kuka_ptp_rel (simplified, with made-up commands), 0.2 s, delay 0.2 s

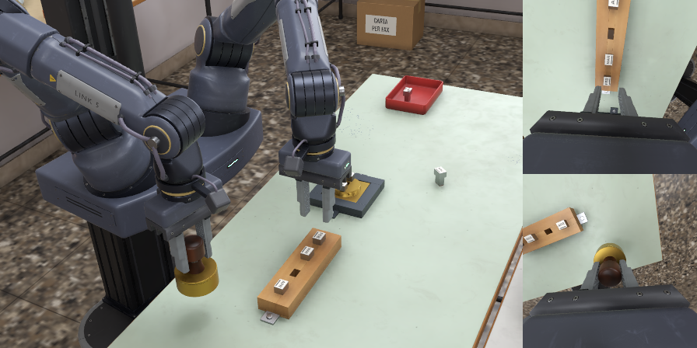R joints 42 23 40 96 -37 69 -162, 447 -338 123, 0 0 -100, -12 -99 0, 35. L joints -30 60 11 63 -27 73 -33, 509 -102 86, -1 1 -100, -99 -14 1, 32. Torso joints 406. Base. Camera 1064 -891 782, -55 64 -54, 79 61 -7

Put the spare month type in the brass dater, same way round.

R: GRIP(25.1)
L: PTP_REL {A1 -0.64, A2 1.91, A3 -0.01, A4 -2.71, A5 0.03, A6 0.80, A7 -0.03}
